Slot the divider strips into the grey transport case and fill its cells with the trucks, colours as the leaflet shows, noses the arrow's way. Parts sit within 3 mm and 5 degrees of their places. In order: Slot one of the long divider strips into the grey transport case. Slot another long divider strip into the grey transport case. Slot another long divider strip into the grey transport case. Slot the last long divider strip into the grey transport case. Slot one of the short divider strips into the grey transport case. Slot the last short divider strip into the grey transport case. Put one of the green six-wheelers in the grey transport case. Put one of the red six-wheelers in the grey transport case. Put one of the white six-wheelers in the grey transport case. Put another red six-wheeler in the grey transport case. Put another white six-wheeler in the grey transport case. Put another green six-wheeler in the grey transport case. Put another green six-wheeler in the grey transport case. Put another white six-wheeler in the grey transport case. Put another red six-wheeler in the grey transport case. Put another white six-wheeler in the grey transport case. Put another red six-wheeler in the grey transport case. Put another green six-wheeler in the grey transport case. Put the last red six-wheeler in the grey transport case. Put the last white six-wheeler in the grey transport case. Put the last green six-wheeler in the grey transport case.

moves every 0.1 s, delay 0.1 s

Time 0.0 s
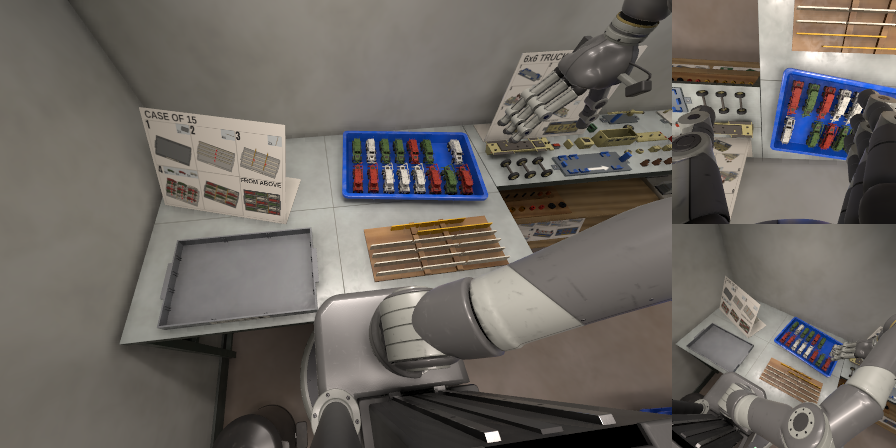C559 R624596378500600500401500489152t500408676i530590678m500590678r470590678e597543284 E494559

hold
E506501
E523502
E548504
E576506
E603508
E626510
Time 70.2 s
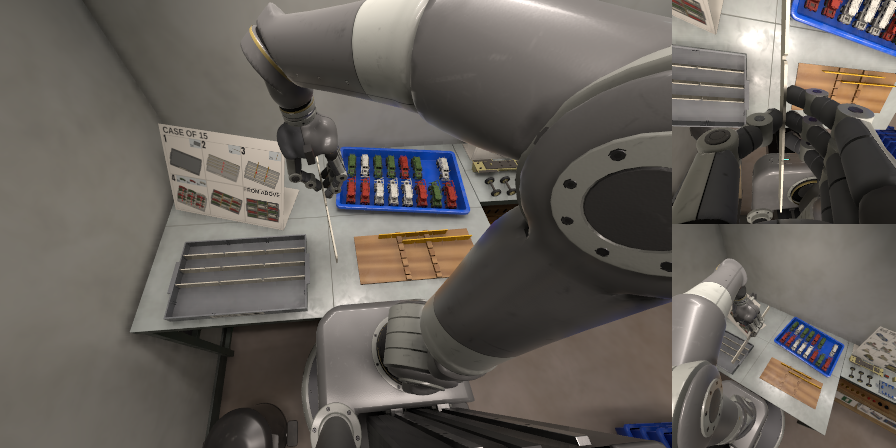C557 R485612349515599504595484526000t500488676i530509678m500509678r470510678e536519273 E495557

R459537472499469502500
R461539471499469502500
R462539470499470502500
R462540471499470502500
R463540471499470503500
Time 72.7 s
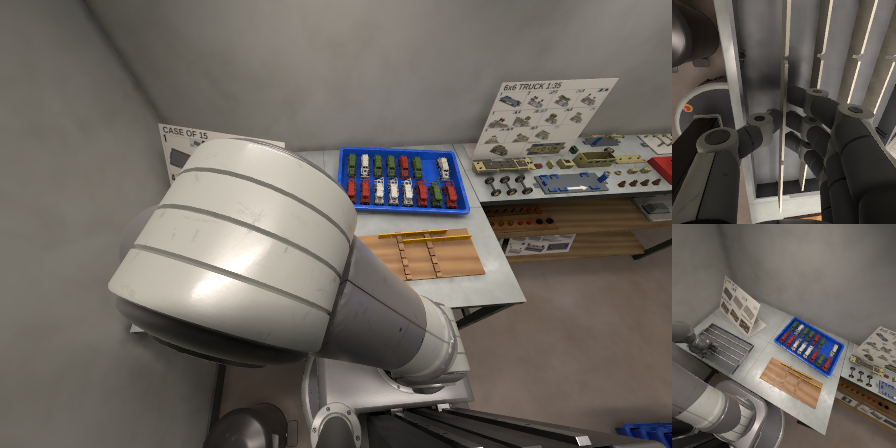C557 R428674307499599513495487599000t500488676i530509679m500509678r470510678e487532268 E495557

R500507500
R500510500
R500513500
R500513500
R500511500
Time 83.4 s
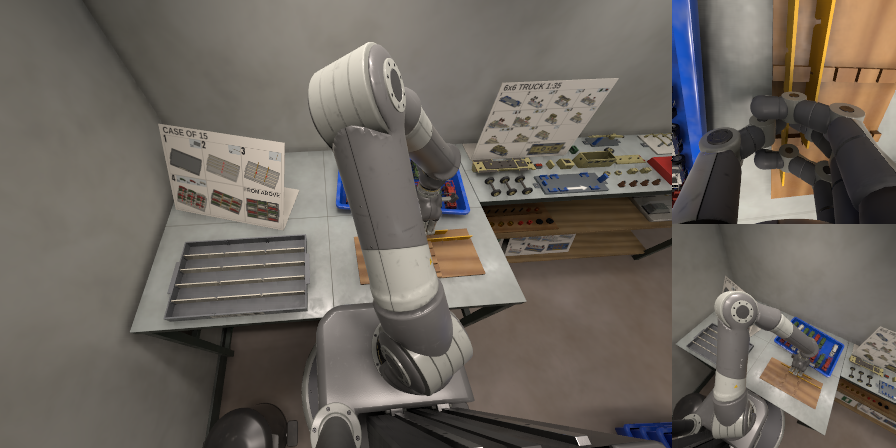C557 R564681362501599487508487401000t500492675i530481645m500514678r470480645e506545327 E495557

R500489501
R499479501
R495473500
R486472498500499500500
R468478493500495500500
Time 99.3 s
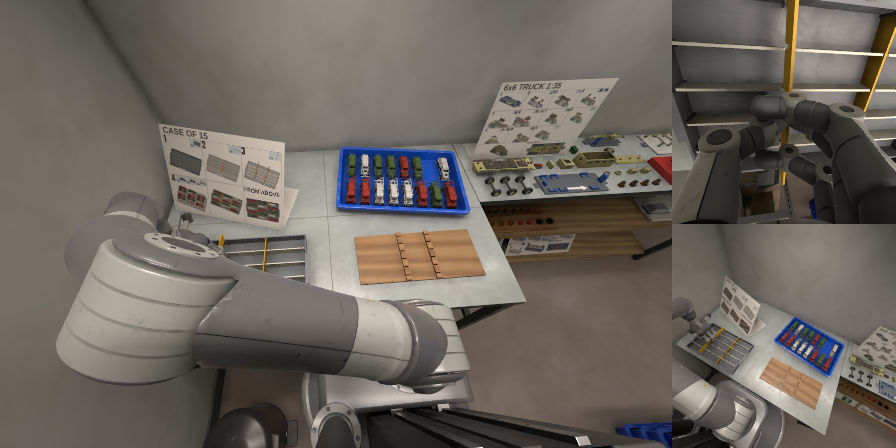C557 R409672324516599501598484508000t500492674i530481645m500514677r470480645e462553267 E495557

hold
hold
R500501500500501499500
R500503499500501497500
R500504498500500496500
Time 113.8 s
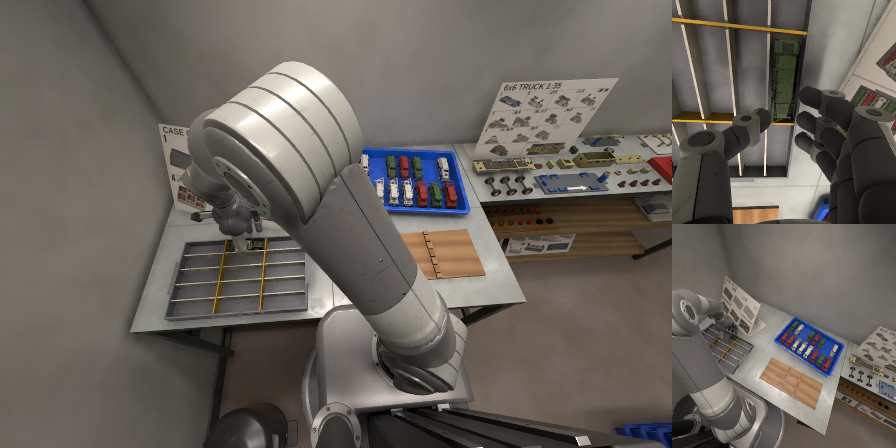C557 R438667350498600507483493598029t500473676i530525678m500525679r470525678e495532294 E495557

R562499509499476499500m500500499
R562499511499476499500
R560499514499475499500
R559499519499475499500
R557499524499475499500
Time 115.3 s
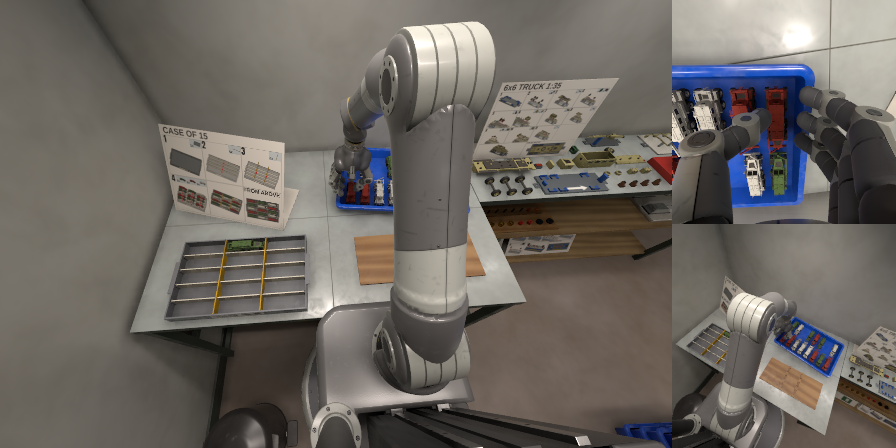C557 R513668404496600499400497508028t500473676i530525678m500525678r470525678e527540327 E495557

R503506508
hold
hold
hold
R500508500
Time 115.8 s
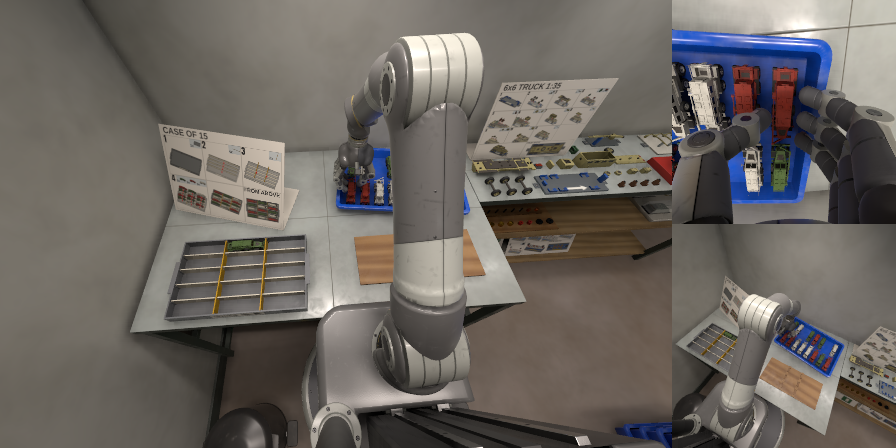C557 R514670407496600500400496506028t500473676i530525678m500525678r470525678e527542329 E495557

R500516500501501499500
R500518500
R500514499
R501508499
hold
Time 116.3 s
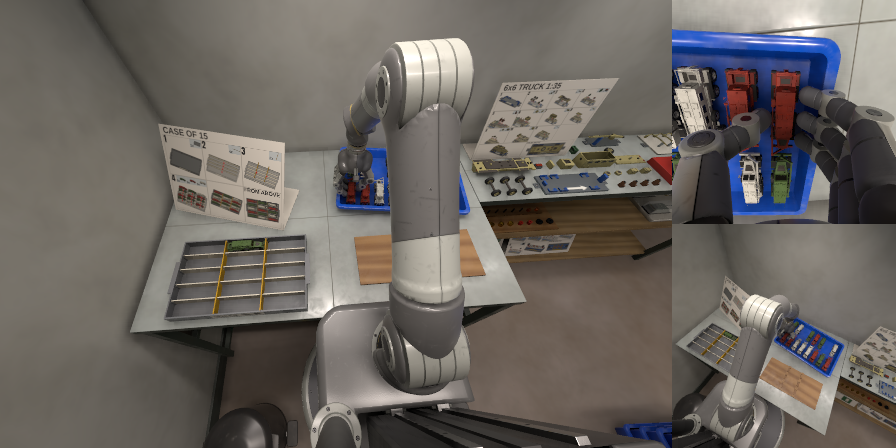C557 R514678407497600501400497506028t500473676i530525678m500525678r470525678e526545332 E495557

hold
hold
Rt500504500i500495500m500496500r500495500
hold
Rt500504500i500495500m500496500r500495500
Rt500499500i500499500m500496500r500501500
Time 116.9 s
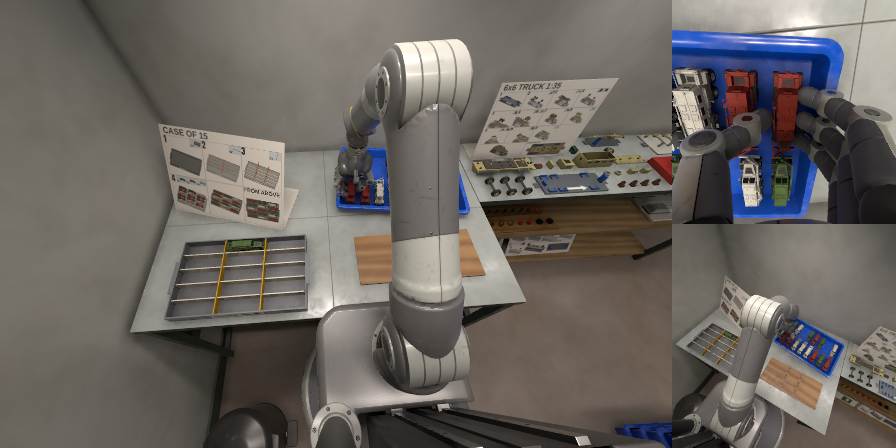C557 R514678407497600501400497506024t500475676i530522679m500522678r470522678e526545332 E495557

Rt500504499i500497499m500499500r500498499
Rt500511496i500494498m500496499r500494498
Rt500519493i500491497m500493497r500490497
Rt500520493i500490497m500491497r500490497
R500495500r500489497
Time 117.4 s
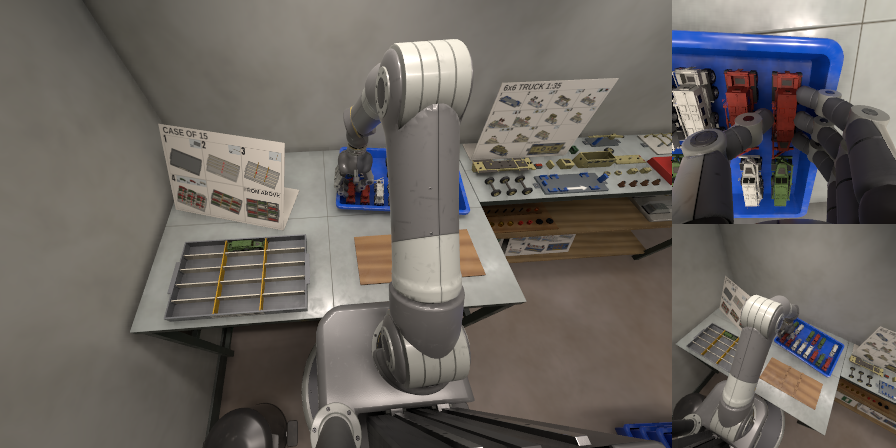C557 R514678407497600501400497506021t500477675i530521678m500521678r470521678e526545332 E495557

R500485500t500518493i500489496m500491497
R500476500
R500471500
R496472493
R488476482500502500500
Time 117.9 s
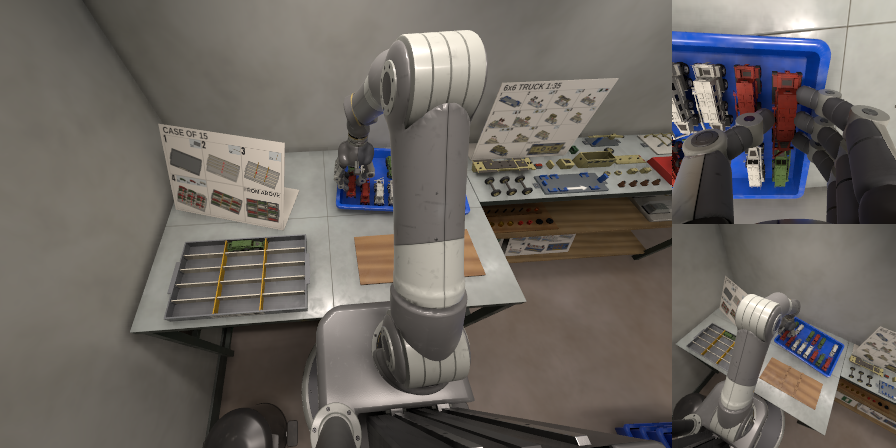C557 R513666406497600501400497506021t500477675i530521678m500521678r470521678e527539326 E495557

R478483468500509501500
R470491457500520501500
R466498451499528500500
R463500451499532500500
R461501454500532501500
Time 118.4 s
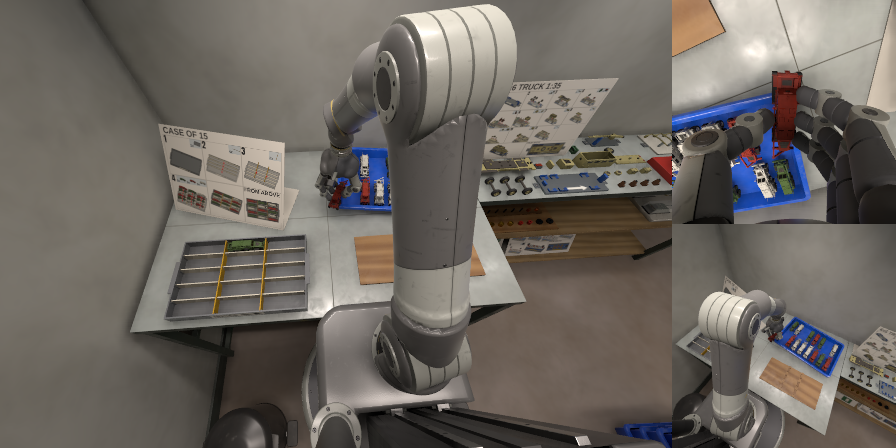C557 R497661383497600503411496545021t500477675i530521678m500521678r470521678e521529308 E495557

R460501458500531501500
R460501462500531501500
R457501466500530501500
R454501468500529500500
R452501471500529500500
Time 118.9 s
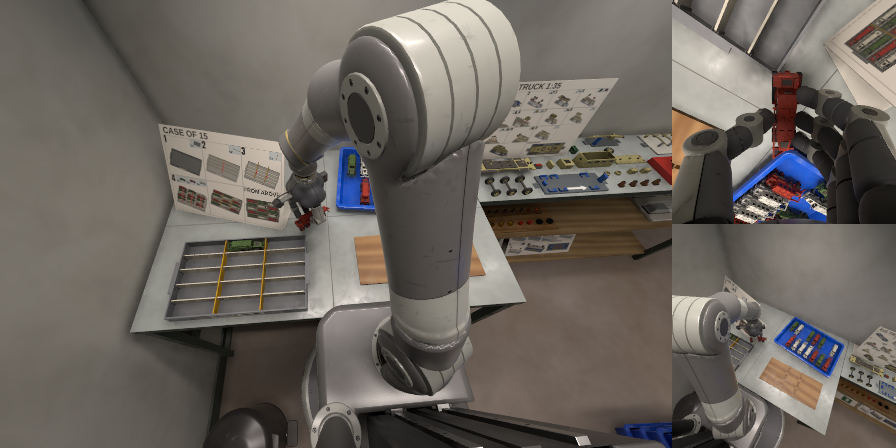C557 R473662362498600505450494587021t500477675i530521678m500521678r470521678e513526297 E495557

R450501475500530501500e475504489
R447502479500527501500
R443502482500522501500
R441502486500513501500
R440502490
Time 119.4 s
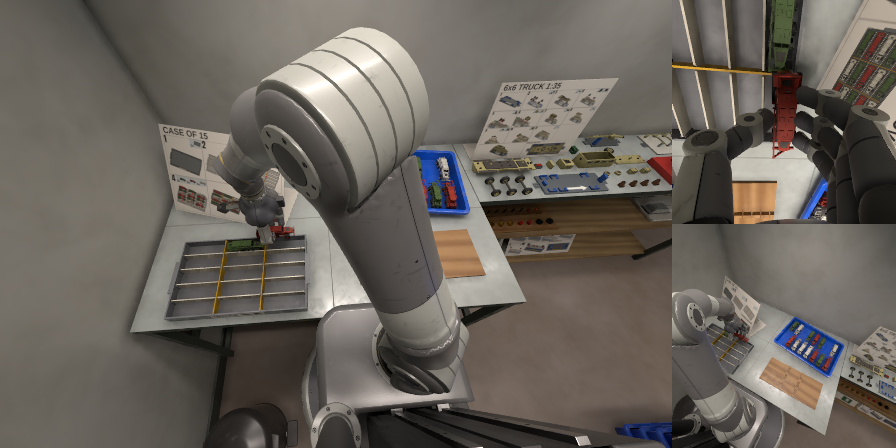C557 R443663351500600506492494599021t500477675i530521678m500521678r470521678e497531293 E495557

R440502492
R439503494500500500500
R439503495
R440502495
R444502495
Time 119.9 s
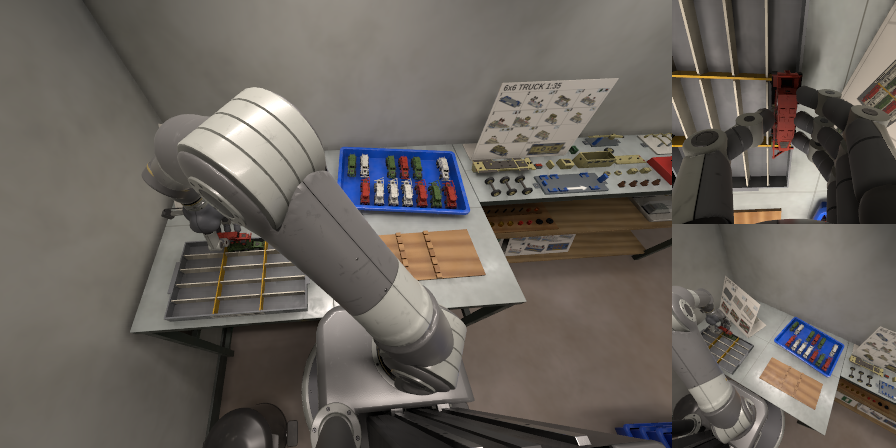C557 R409664347501600506493494600021t500477675i530521678m500521678r470521678e477544295 E495557

R449502496
R461503497
R475503497
R488501499
hold
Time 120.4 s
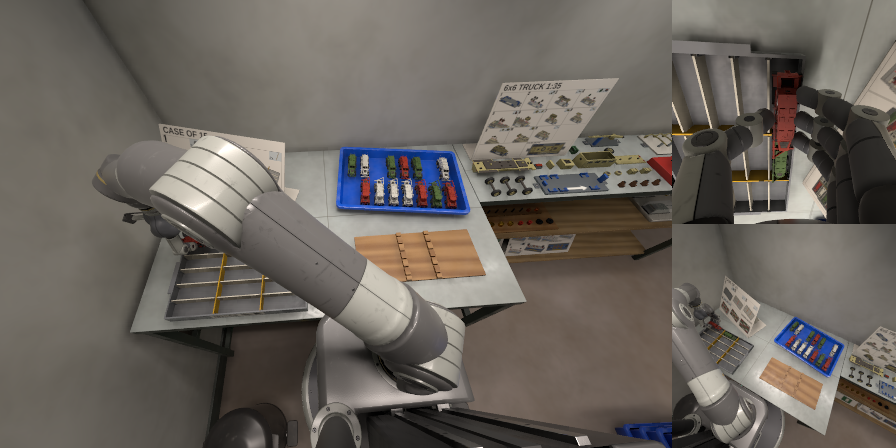C557 R390666346501600506493494600021t500477675i530521678m500521678r470521678e467555296 E495557

hold
hold
hold
hold
R500507500500501500500
R500514500t500517494m500490497r500489496
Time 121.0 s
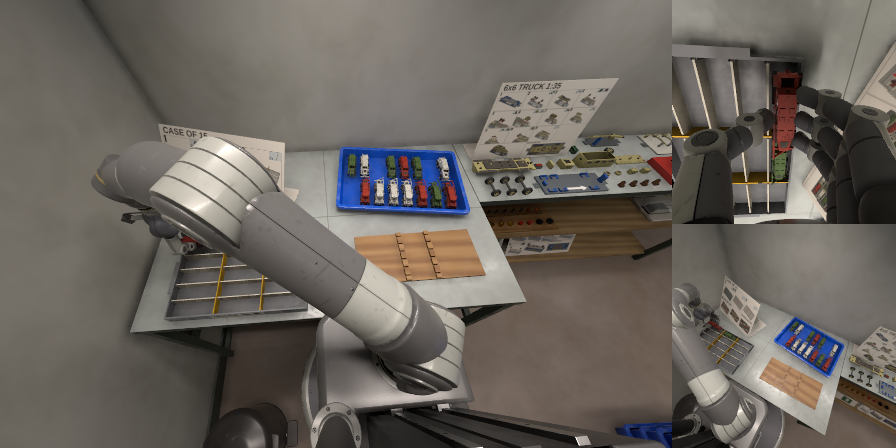C557 R390666346500600506493494600021t500477675i530521678m500521678r470521678e466555296 E495557

R500520499
R500522499
R501520500
R500514501
R501507500
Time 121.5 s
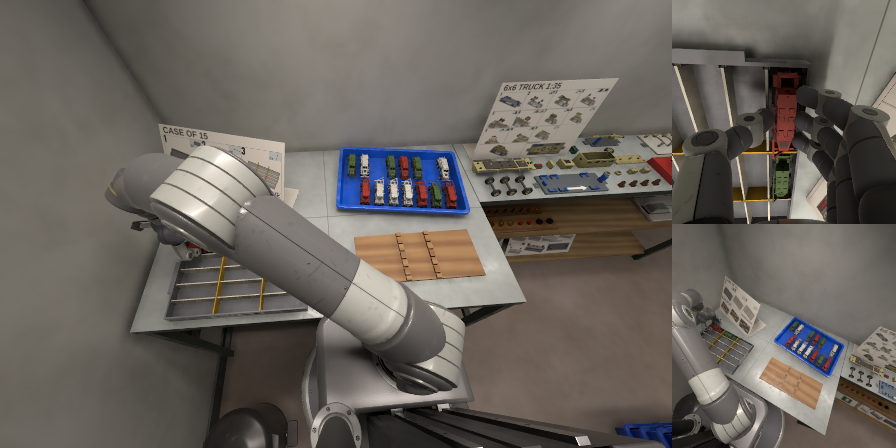C557 R390677346501600506493494600021t500477675i530521678m500521678r470521678e463559298 E495557

hold
hold
hold
Rt500509497i500495498m500495498r500494498
Rt500499500i500499500m500499500r500499500
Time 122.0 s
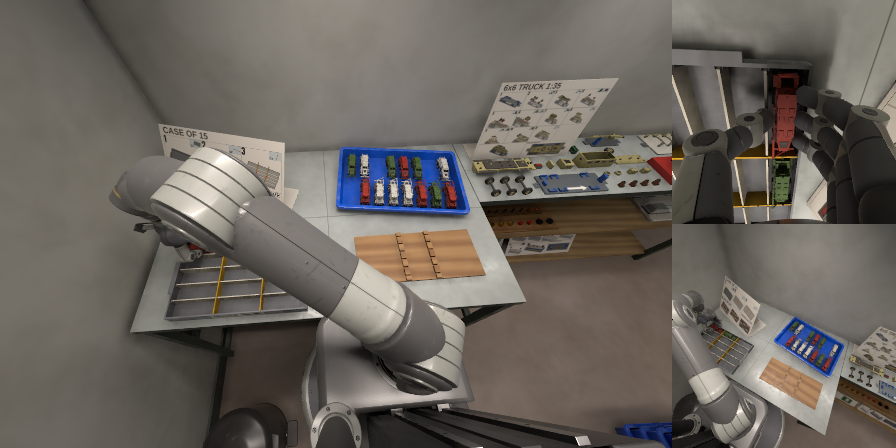C557 R390678346500600506493494600021t500477675i530521678m500521678r470521678e463559298 E495557

Rt500498500i500501500m500502500r500502500
Rt500497500i500503500m500503500r500503500
hold
hold
R500495500
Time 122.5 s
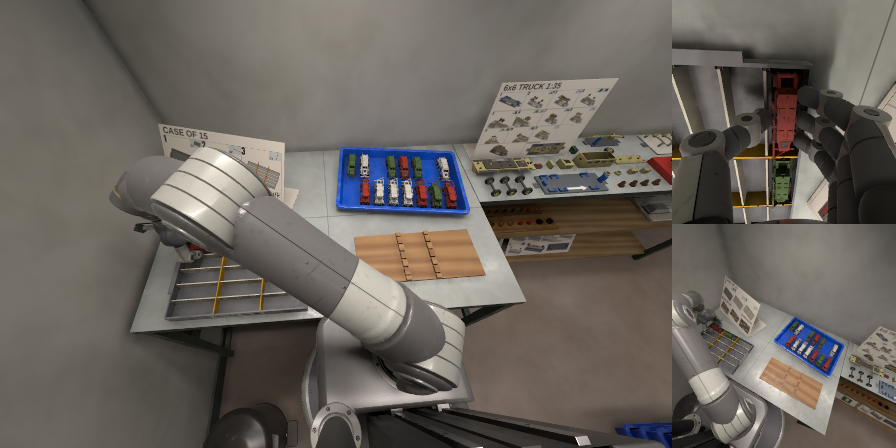C557 R390678346500600506493494600026t500474675i530523678m500524678r470524678e463559298 E495557

R500485501i500502500r500501500
R506478499m500501500r500501500
R519477497
R534481495500503499500
R550489493500506499500
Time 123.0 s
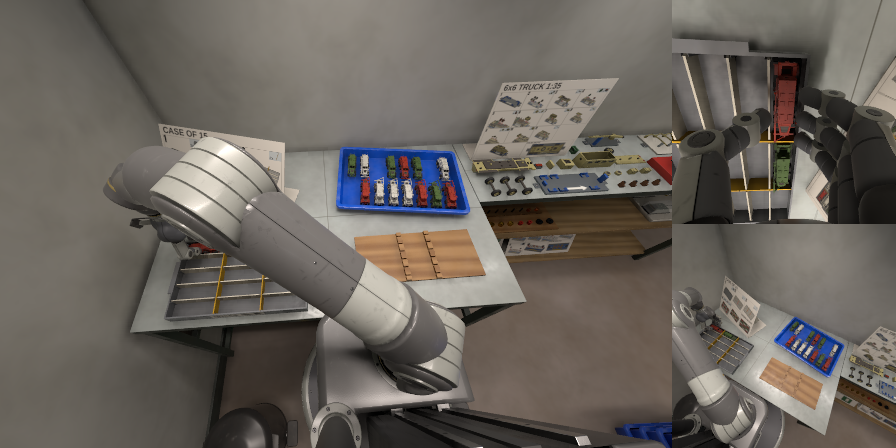C557 R396669345500600506494494600028t500473676i530525678m500525678r470525678e471550295 E495557

R558496491500510500500
R561498492500514500500
R561498492499516499500
R561499492499517499500e529478486
R561499494499517499500
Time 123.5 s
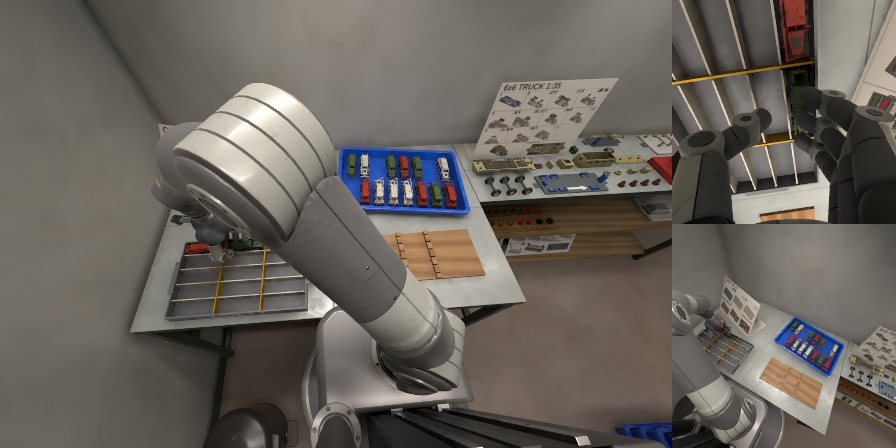C557 R428667340501600506518494598028t500473676i530525678m500525678r470525678e489534288 E495557

R561499498499517499500
R561499504500517499500
R560499509500517500500
R559499515500517500500
R557500522499517499500
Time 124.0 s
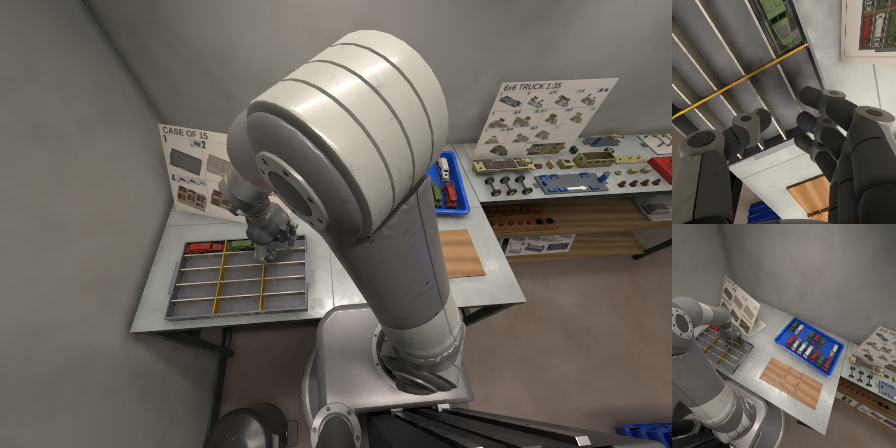C557 R462666342502600505549495587028t500473676i530525678m500525678r470525678e505526286 E495557

R554500529499517499500
R550500535500517499500
R545500540500517499500
R541500545500517499500
R536500550500517500500
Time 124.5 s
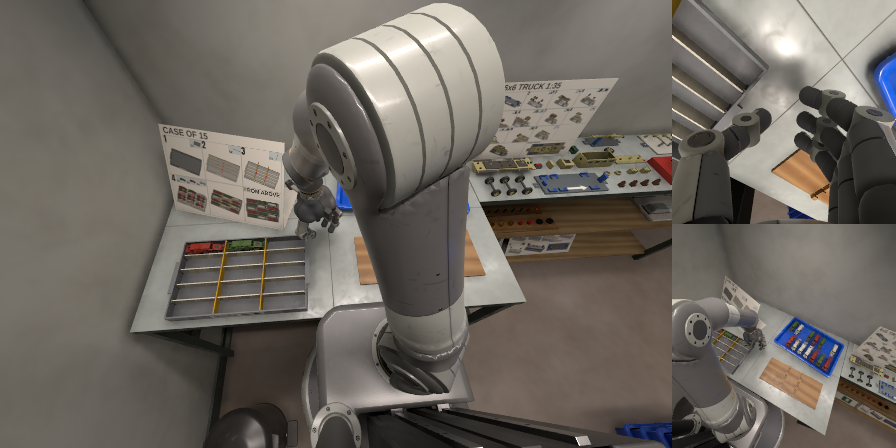C557 R490666361504600502575496567028t500473676i530525678m500525678r470525678e509527295 E495557

R532500552500516500500
R528500555501516500500
R525500556501517500500
R524501556501517500500
R523501557501517500500
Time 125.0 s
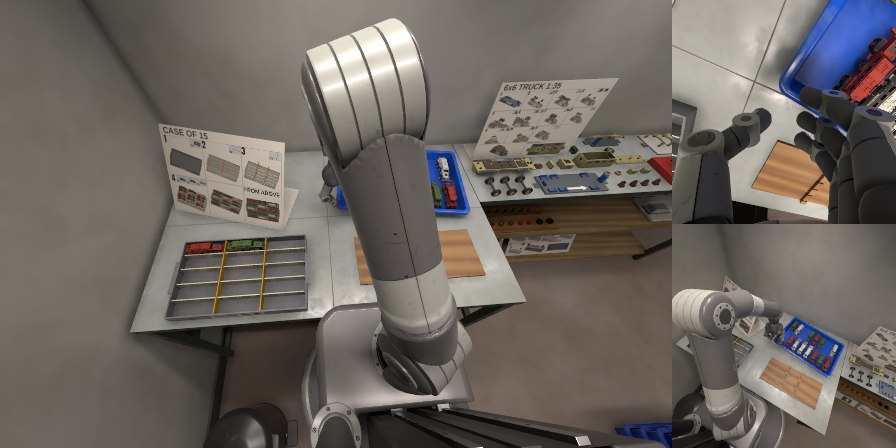C557 R506666391504600501592496539028t500473676i530525678m500525678r470525678e505537315 E495557

R523500557501517500500e494530539
R523500557501517500500
R522501557501516500500
R523501557501516501500
R522502554501513501500
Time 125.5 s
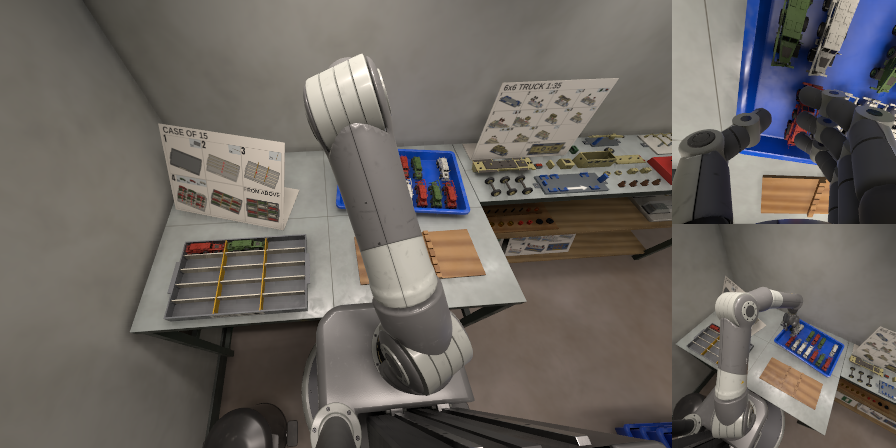C557 R519666422504600499600496508028t500473676i530525678m500525678r470525678e505556337 E495557

R520503550501509500500
R516506540502505500500
R510509526502502500500
R505507513
R501503505
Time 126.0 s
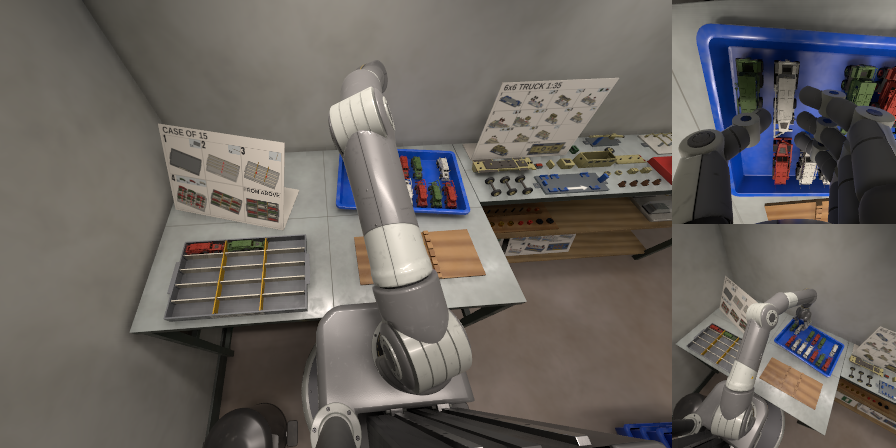C557 R528670444504600499600496495028t500473676i530525678m500525678r470525678e512573351 E495557

R500501501
hold
hold
R500504499
R500509499
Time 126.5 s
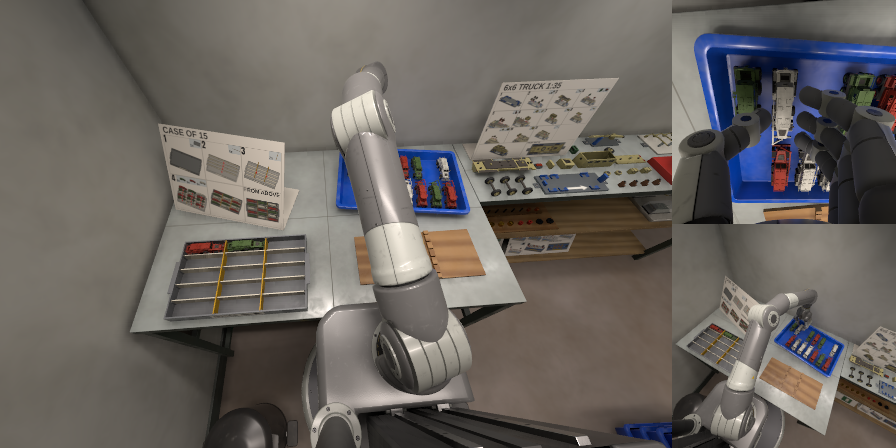C557 R528670444504600500600496495028t500473676i530525678m500525678r470525678e512573351 E495557

R500513499
R500515499
R500512500
R500508500
R500504500
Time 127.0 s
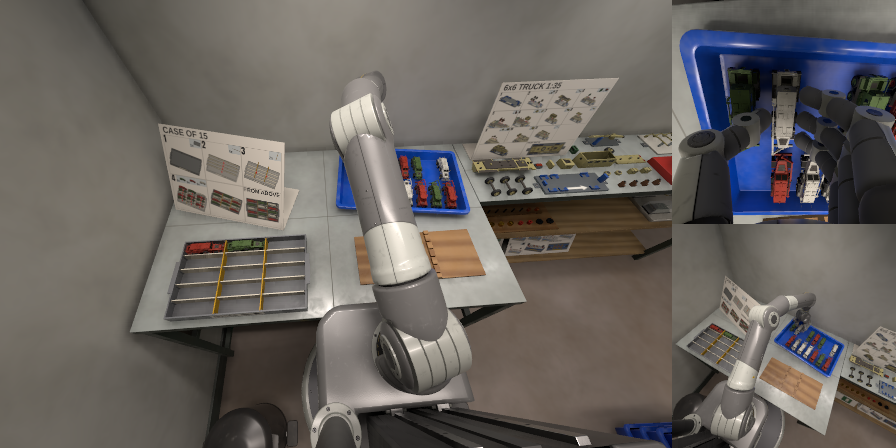C557 R528677444504600500600496495028t500473676i530525678m500525678r470525678e511575352 E495557

R500502500
Rt500499500
hold
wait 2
Rt500503500i500496500m500496500r500496500
Rt500504500i500495500m500495500r500495500
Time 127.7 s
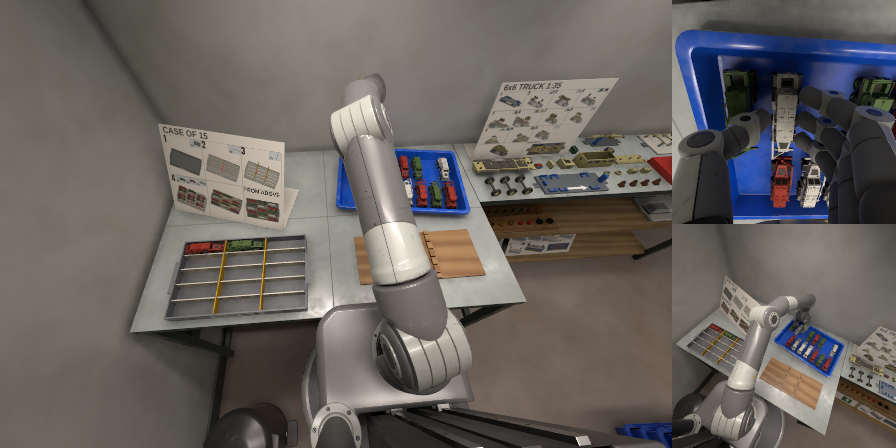C557 R528678444504600500600496495028t500473676i530524678m500524678r470524678e511576352 E495557

Rr500495500
Rt500499500i500495500m500495500r500495500
Rt500506498i500497499m500497499r500497499
Rt500514495i500494498m500494498r500494497
R500499500t500521492i500492497m500493497r500492496
R500490500m500492497
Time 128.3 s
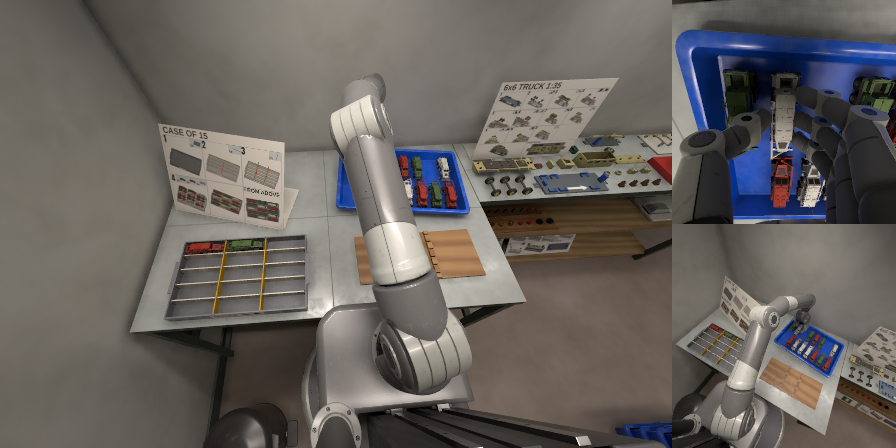C557 R528678444504600500600496495022t500475675i530520678m500520678r470521678e511575352 E495557

R500480500i500491497m500491497r500490497
R500473499m500490497
R500471498
R496474487
R492478473499498500500
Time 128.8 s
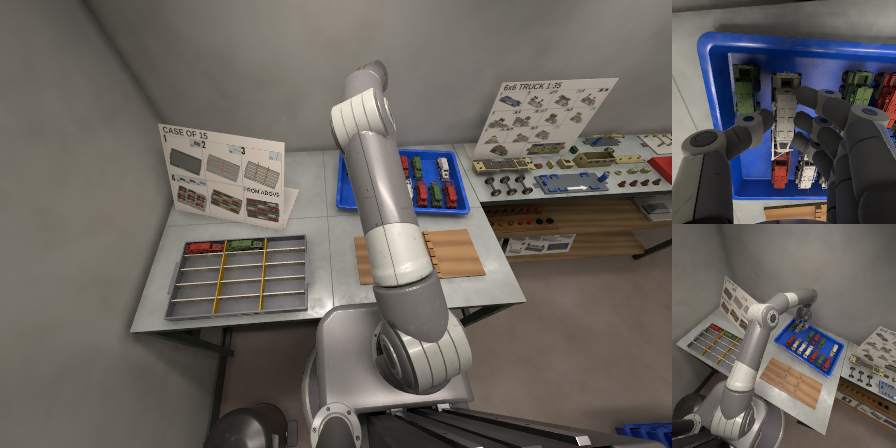C557 R528666443504600500600496495021t500476675i530521678m500521678r470521678e511568347 E495557

R487486458499491500500
R485495449500485500500
R483500444500479500500
R482500442499475499500
R482501442499474499500
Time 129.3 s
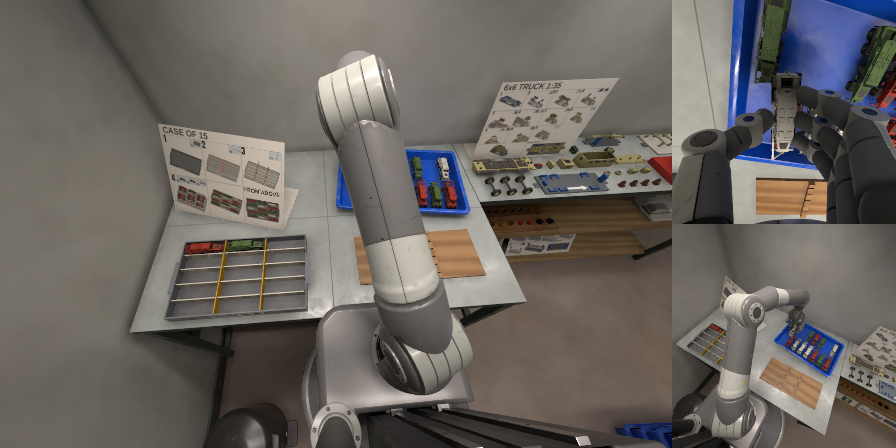C557 R520661417503600502598496521021t500476675i530521678m500521678r470521678e507545327 E495557

R481501442499474499500
R480501443499474499500
R478501444499474499500
R476501445499475499500
R473501446499475499500
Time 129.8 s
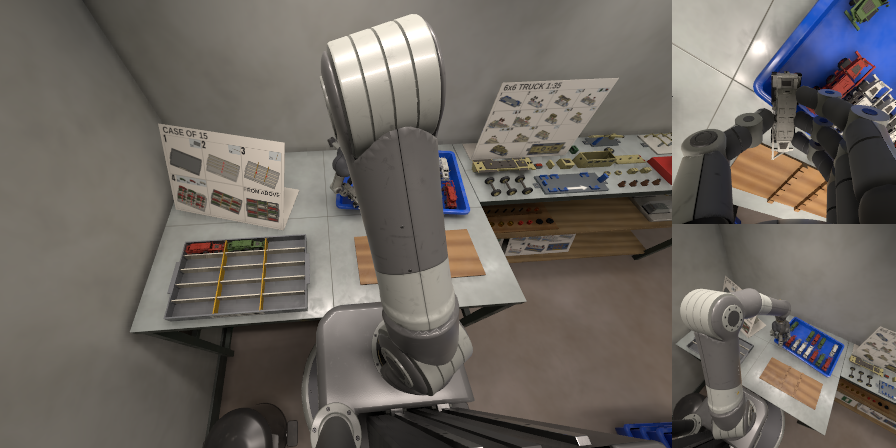C557 R509662386504600504575494566021t500476675i530521678m500521678r470521678e512530304 E495557

R469501449500474500500
R464502452500474500500
R459502458499475499500
R453503465499475499500
R447503475500474500500
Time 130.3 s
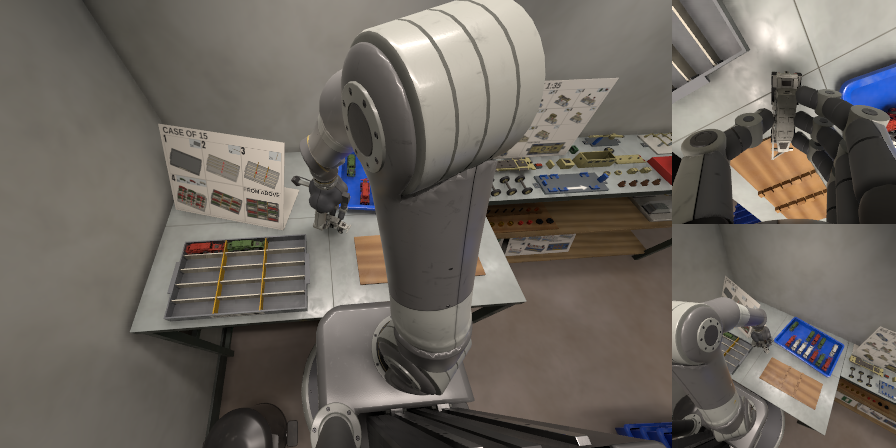C557 R489663360503600506534493594021t500476675i530521678m500521678r470521678e514524290 E495557

R445503484500475501500
R446503489499479501500
R450503492500483500500
R462503494500489500500t500517494i500490496m500490496
R475503496e485505501
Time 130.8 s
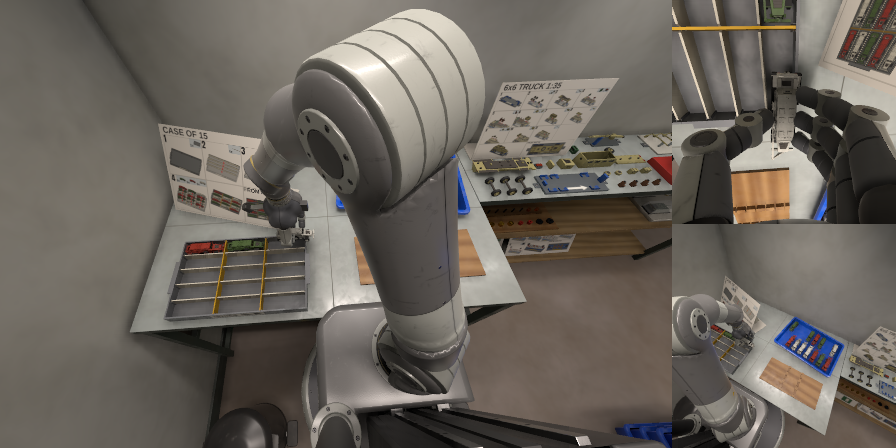C557 R460665351501600507494493600021t500476675i530521678m500521678r470521678e504528292 E495557

R488502498500499501500
R497501499
hold
hold
R500506501500501501500
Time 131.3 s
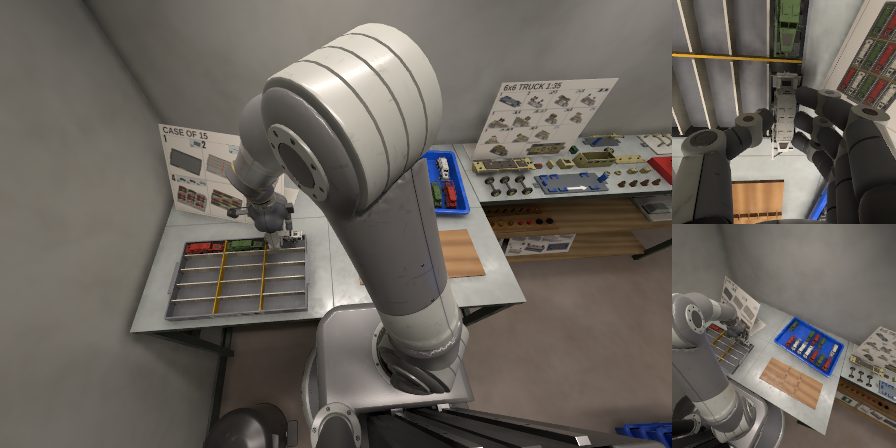C557 R455666351500600507492493599021t500476675i530520678m500520678r470521678e502528292 E495557

R500514501501501501500
R501521501501501501500
R501523500
R501519500
R500513500
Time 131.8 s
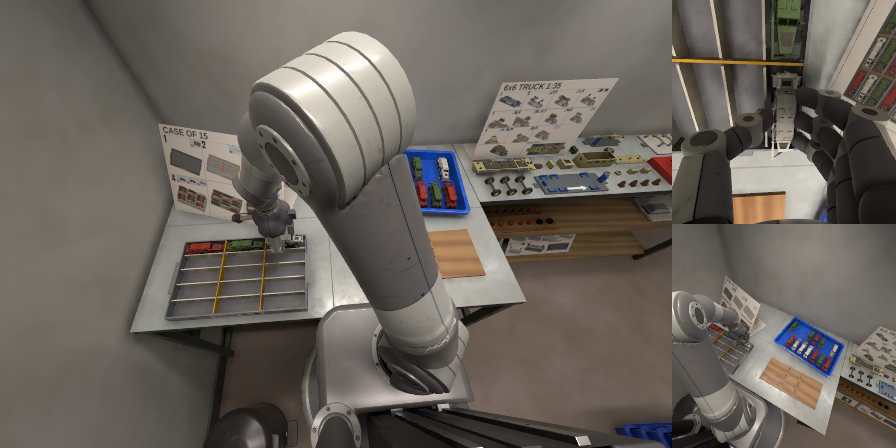C557 R456675351499600508494492599021t500476675i530520678m500520678r470521678e497532296 E495557

R500506499
hold
R500501500
hold
hold
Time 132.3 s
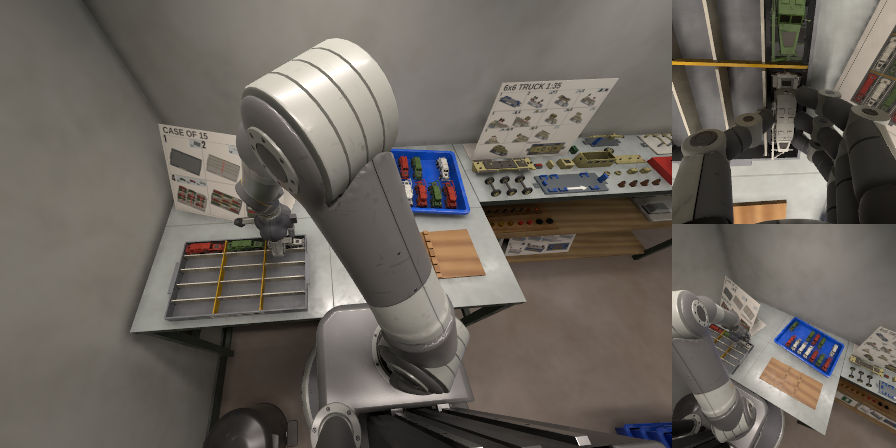C557 R455678351499600508494492599021t500476675i530520678m500521678r470521678e496533297 E495557

Rt500513496i500493498m500493498r500492498
Rt500504498i500497499m500497499r500497499
Rt500499500i500501500m500501500r500501500
Rt500498500i500502500m500502500r500502500
Rt500498500
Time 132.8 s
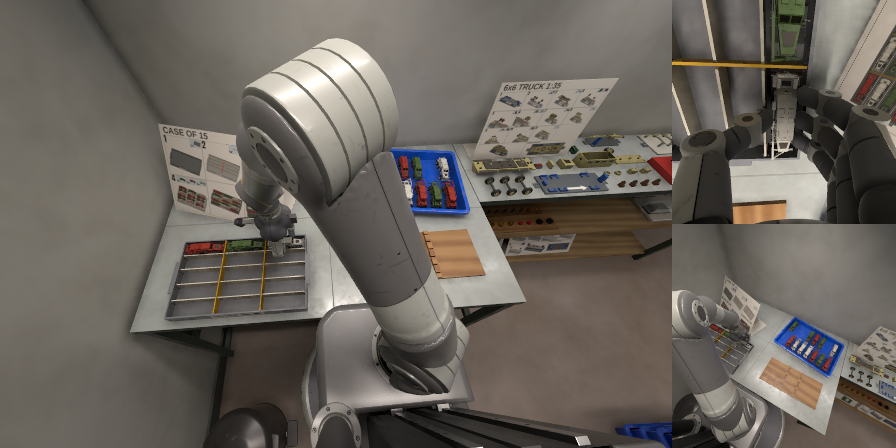C557 R455678351499600508494492599024t500475675i530523678m500523678r470522678e496533297 E495557

hold
R500499500r500501500
R500490500
R502481501
R513476505500499500500i500502500m500502500r500502500
R526478511500496500500t500500501
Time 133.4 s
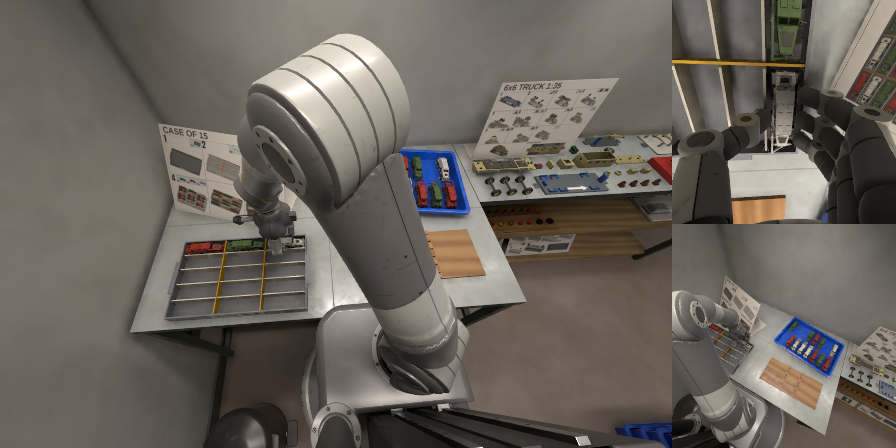C557 R456672351498600508493492599026t500474675i530523678m500523678r470523678e501529294 E495557

R541486517499487499500t500499501
R550493521499477499500
R551497525499473500500
R549498527499472499500
R547499530499471499500
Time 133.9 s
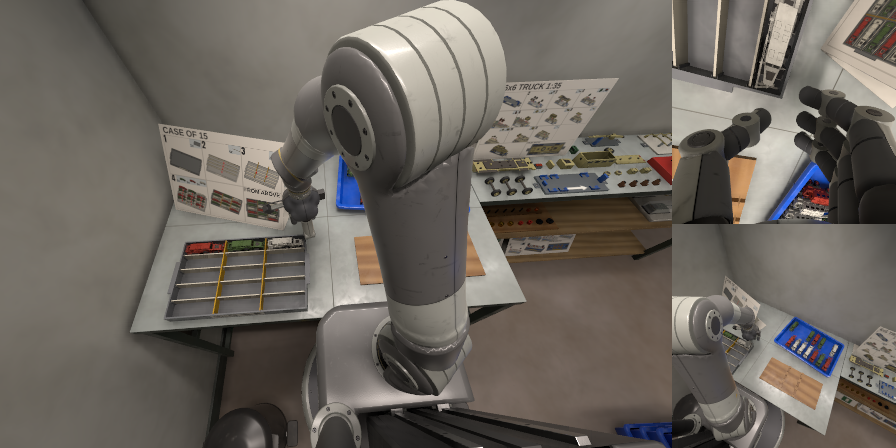C557 R480666362496600506459493591029t500473676i530525678m500525678r470525678e515526298 E495557

R544500532499471499500
R543500535499471499500
R542500539500470499500
R542501542500469499500
R543501545500468498500
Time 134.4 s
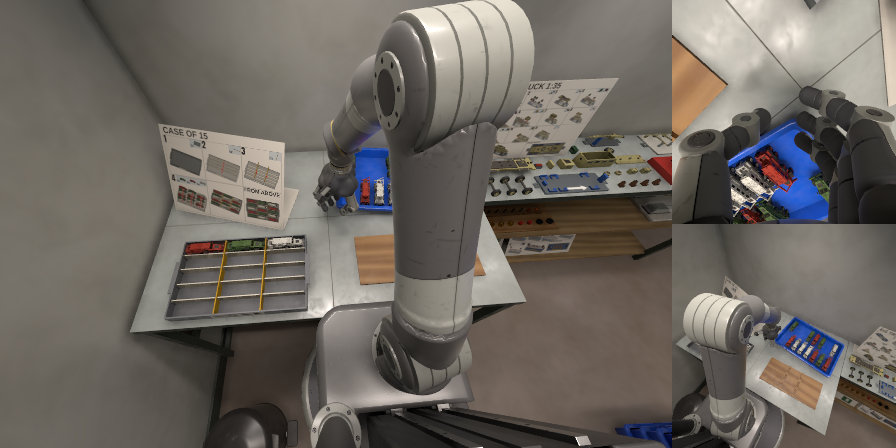C557 R505666382495600503416495554029t500473676i530525678m500525678r470525678e525530312 E495557

R541502545500468499500
R538503542500472499500
R534505536501479499500e512517526
R522508525501488499500
R512509514
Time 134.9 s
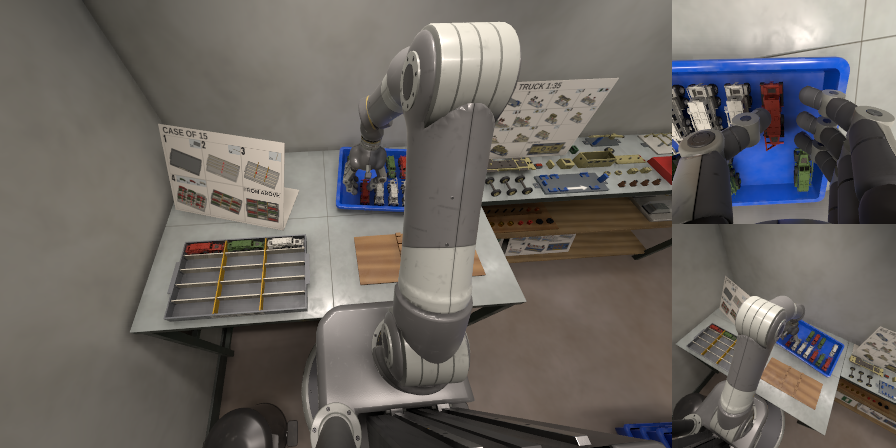C557 R525668404496600500400496508029t500473676i530525678m500525678r470525678e533540327 E495557

R505506506
hold
hold
hold
R499508499
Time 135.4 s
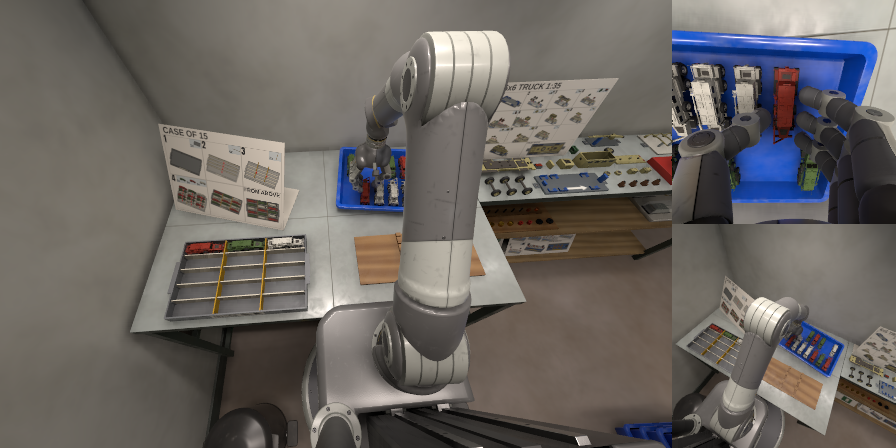C557 R528670407497600500400497506029t500473676i530525678m500525678r470525678e533541329 E495557

R498516499
R499518500
R500514500
R500508499
hold
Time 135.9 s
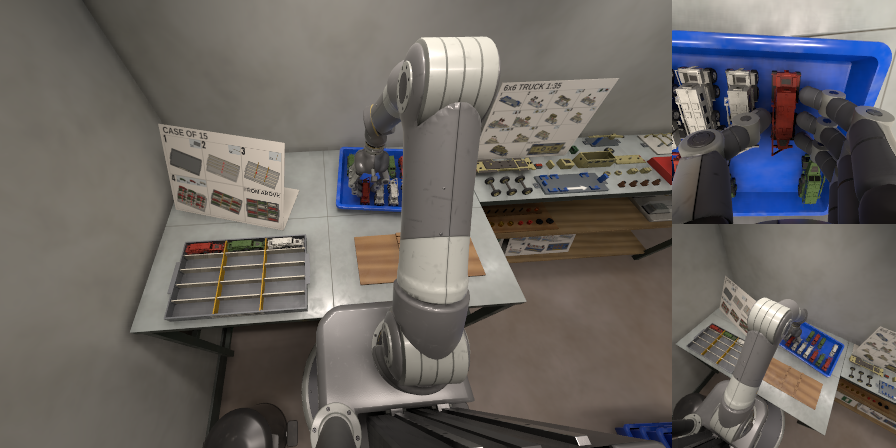C557 R527678406497600500400497506029t500473676i530525678m500525678r470525678e533544332 E495557

hold
hold
R500500500t500505500i500495500m500495500r500495500
hold
Rt500505500i500495500m500495500r500495500
Rt500501500i500499500m500499500r500499500
